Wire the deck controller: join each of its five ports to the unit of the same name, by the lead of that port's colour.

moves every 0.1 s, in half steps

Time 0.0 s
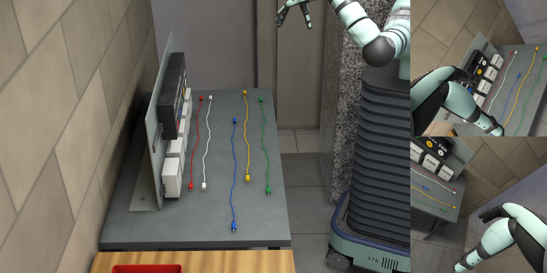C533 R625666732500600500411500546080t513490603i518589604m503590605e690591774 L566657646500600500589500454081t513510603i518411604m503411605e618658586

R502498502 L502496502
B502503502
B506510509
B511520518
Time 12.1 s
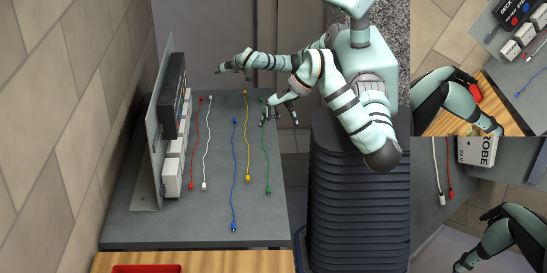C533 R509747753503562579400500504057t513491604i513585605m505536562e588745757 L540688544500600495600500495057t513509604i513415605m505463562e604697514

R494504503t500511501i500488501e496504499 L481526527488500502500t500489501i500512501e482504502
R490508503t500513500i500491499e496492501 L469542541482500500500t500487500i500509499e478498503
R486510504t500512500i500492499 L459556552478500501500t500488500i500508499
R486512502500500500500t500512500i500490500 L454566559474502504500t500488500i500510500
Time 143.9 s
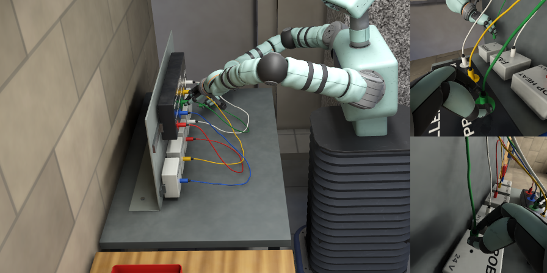C533 R483770722421561503496499400001t513530604i513551605m506537553e582719770 L471729657422563505493500400012t513477604i513444605m505463562e542664581

R476496501
R480496499502498500500
R484496498
R488496500
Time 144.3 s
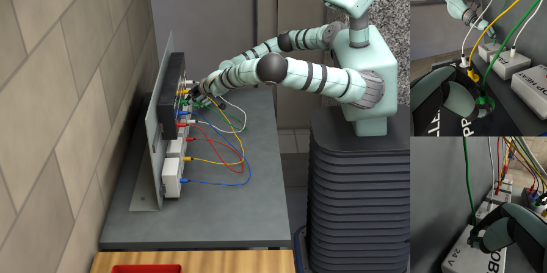C533 R478770722421561502498500400001t513530604i513551605m506537553e579722767 L471729657422563505493500400012t513477604i513444605m505463562e542664581

R492496497
R494494499
R494494499
R492494499
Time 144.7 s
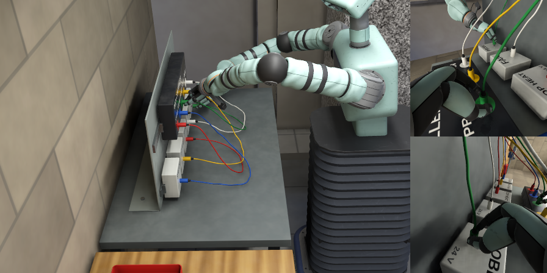C533 R477770723421561502498500400001t513530604i513551605m506537553e578722766 L471729657422563505493500400012t513477604i513444605m505463562e542664581

R490494499
hold
hold
hold
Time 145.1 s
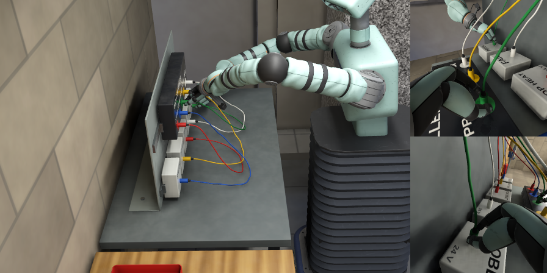C533 R476770723421561502498500400001t514530604i513551605m506537553e577722765 L471729657422563505493500400012t513477604i513444605m505463562e542664581

R494498499t501525489i505475488
R492500499t501526488i505474487
R490498499
R486496500i505473487
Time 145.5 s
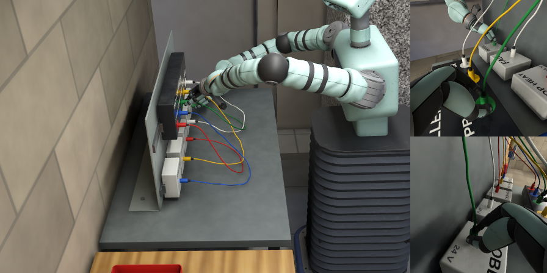C533 R475770723421561502498500400001t515531604i513551605m506537553e576723764 L471729657422563505493500400012t513477604i513444605m505463562e542664581

R484496500
R484498500
R488496500
hold
